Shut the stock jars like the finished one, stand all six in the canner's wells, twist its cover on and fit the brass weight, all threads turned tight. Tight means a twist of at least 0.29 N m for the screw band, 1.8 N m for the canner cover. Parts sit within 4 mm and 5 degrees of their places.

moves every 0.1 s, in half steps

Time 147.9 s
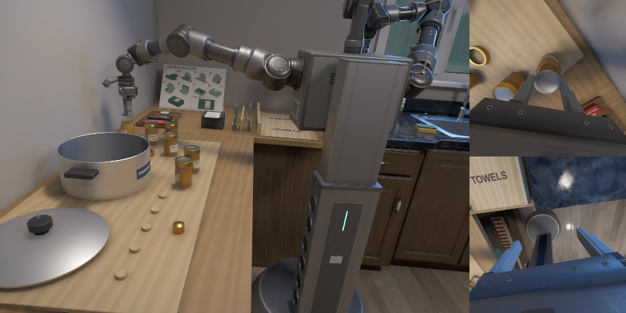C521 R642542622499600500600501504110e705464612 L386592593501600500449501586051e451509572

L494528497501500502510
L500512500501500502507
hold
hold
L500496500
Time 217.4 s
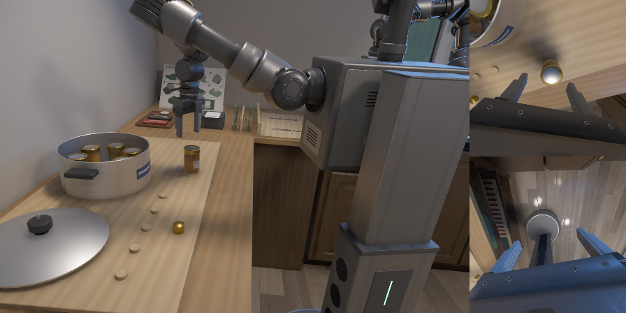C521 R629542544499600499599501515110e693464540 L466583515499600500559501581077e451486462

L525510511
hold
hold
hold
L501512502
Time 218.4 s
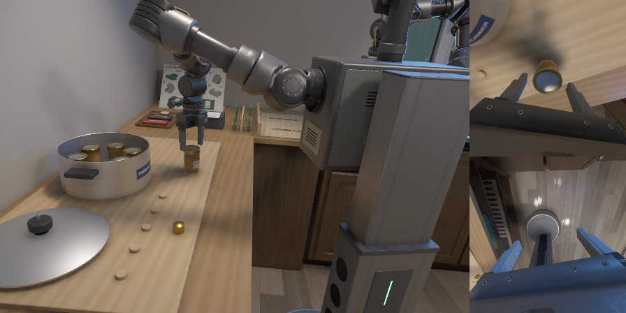C521 R629542543499600499599501515110e693464540 L468597516500600500560500580077e449492468

L502530499
L502516499500500500468
L500506500
L500502500
hold
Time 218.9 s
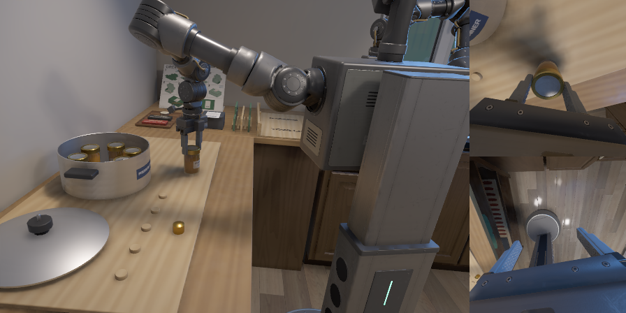C521 R629542543499600500599501515110e693464540 L468600516500600500561500580058e448495470

L500498500
L500482500
L498458501
L494422501500502500500
L486392499501506502500
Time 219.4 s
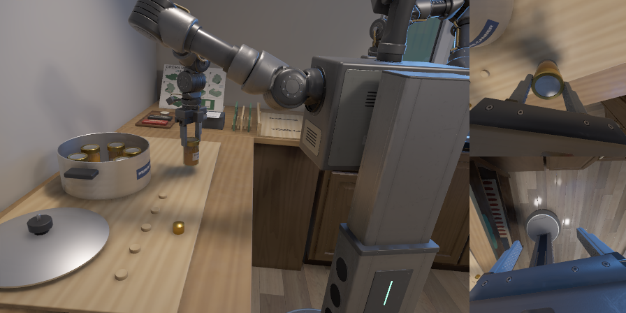C521 R629542544500600499599501515110e693464540 L467589517501600500561500579058e449491467

L471382498501510502500
L454388497500514500500e531440454
L434408494500518500500e527452463
L419426492500524500500
L402448483500530500500
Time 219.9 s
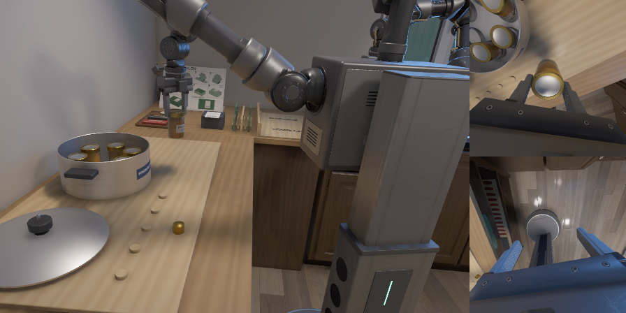C521 R629542543499600499599501515110e693464540 L454567515501600500571499570058e456478456

L389462472501534502500
L382478455501536502500
L378488441499540503500
L382492425499542503500
L393494412499542503500
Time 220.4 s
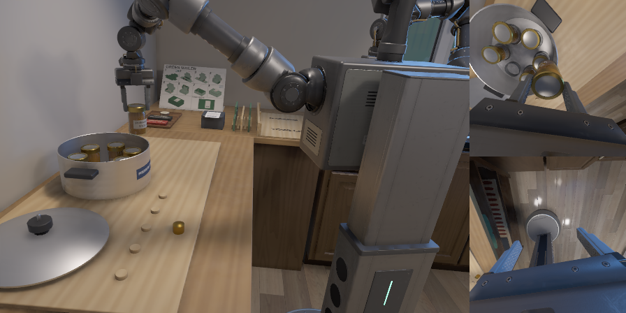C521 R629542544499600499599501515110e693464540 L421561501501600500592499540058e457476451

L403496397499542503500
L414498388499542503500
L431500385499540503500
L445504389498536501500
L465508416498526501500
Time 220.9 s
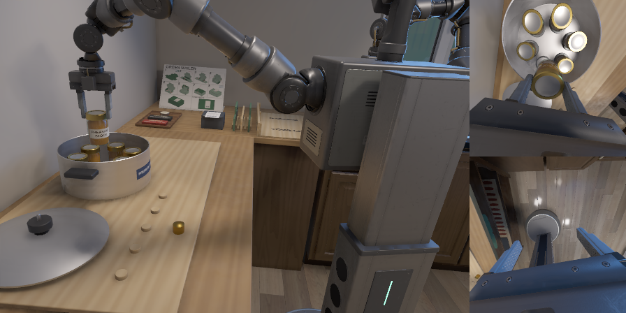C521 R629542543499600499599501515110e693464540 L402562473501600500600499506058e458476444

L482510448498516501500
L493506476498508501500
hold
hold
hold
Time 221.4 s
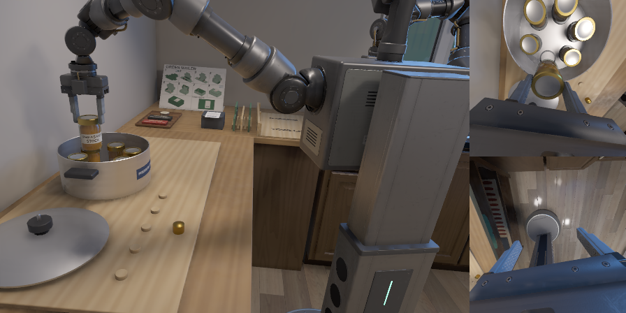C521 R629542543499600499599501515110e693464540 L401563468500600500600500501058e458477442

hold
L501514502
L501536502503500501500
L501564502
L500582500500500500500
L502594499
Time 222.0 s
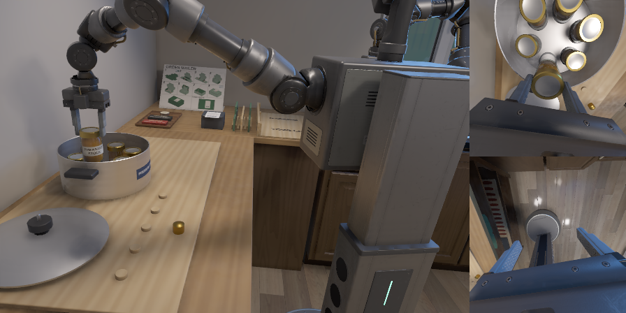C521 R629542543499600499599501515110e693464540 L401573469500600501600500501058e454484440

L503596501
L501578502
L503558501
L502540499
L502534499
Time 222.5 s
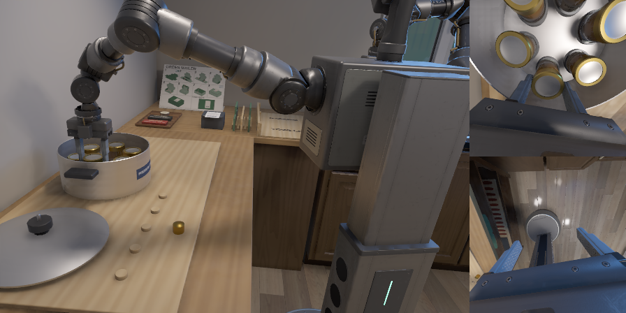C521 R629542543499600499599501515110e693464540 L401595469500600500600500501058e449495439

L502524499
L502518499
hold
L500502500
hold
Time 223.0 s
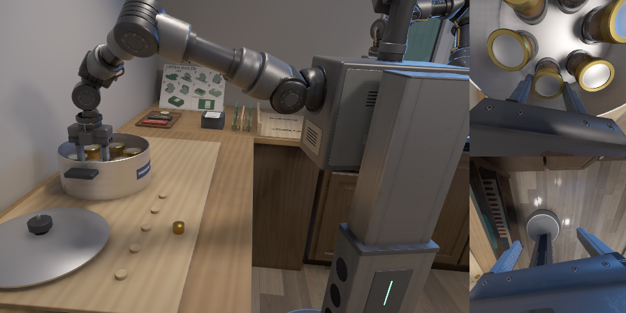C521 R629542543499600499599501515110e693464540 L401599469500600500600500501058e448497440

L500502500
hold
L500500500
L501500502500500500510
hold
hold
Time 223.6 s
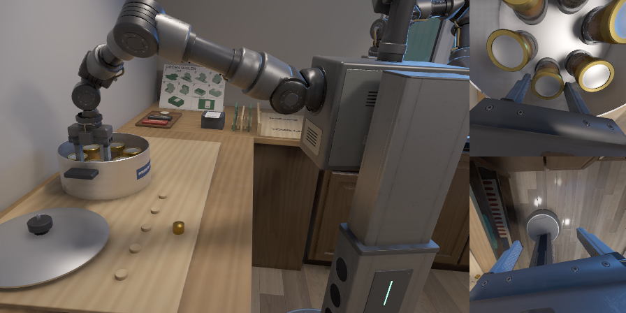C521 R629542543499600499599501515110e693464540 L401599469500600500600500501066e448497440

L502498499
L502496499
L500482500
L500464500
L500442500
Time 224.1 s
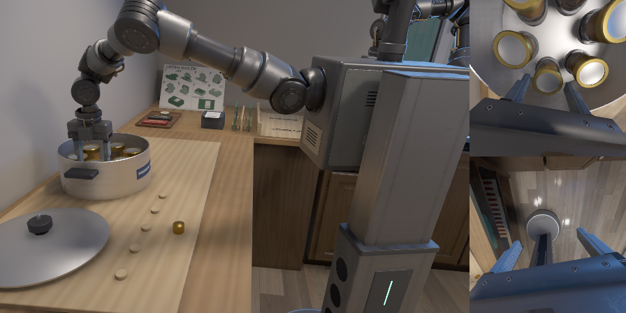C521 R629542543500600499599501515110e693464540 L401594469500600500600500501068e449495439

L501430497
L501438490500494500500
L499456475500484500503
L495474447502462499500
L489484416500442500500
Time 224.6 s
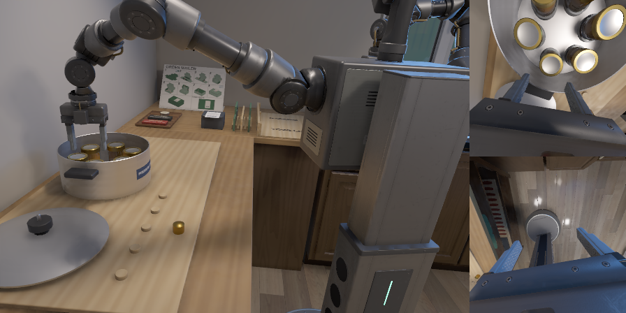C521 R629542544499600499599501515110e693464540 L400582461500600501598500520071e453487436

L489496389500424500500e514514436
L489504374500414500500
L488512368500408500500
L488516368500408500500
L487520371499410498500
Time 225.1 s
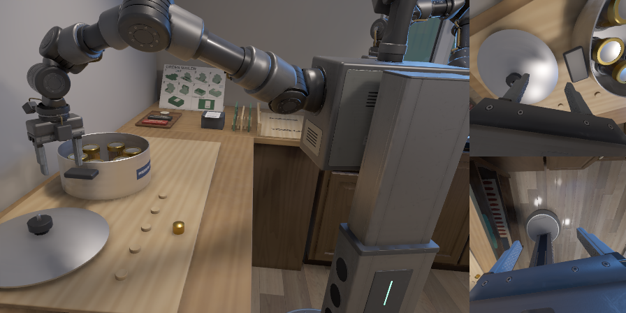C521 R629542543499600499599501515110e693464540 L397583432500600501562499578071e457493420

L487522371499412498500
L489528386498420501500
L490534407498434501500
L493532440498458501500
L496526470498480501500
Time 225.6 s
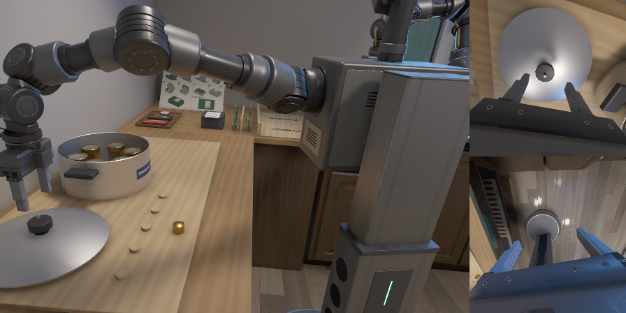C521 R629542543499600500599501515110e693464540 L394591405500600501502499600071e456503413

L499514491498492501500
hold
hold
L500500500
L502502499
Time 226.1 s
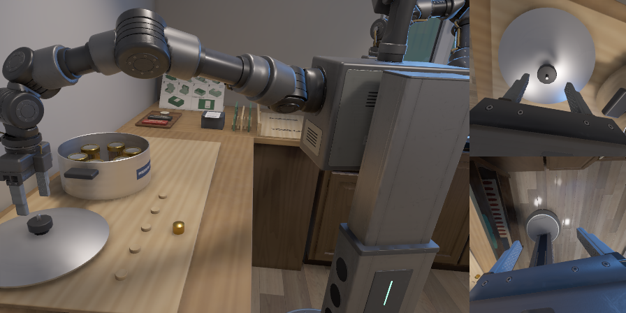C521 R629542543499600499599501515110e693464540 L394593404499600500500500600071e456505412

L504512500499500498500
L508524498
L506544499
L502556499
L500554500
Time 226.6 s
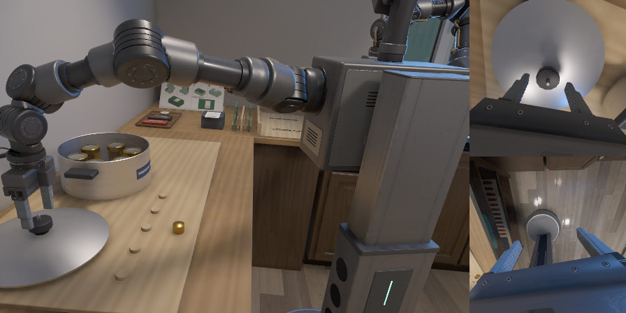C521 R629542543499600499599501515110e693464540 L396601404500600500500500600071e456509411

L500544500
L500530500
L500516500
L502506499
hold
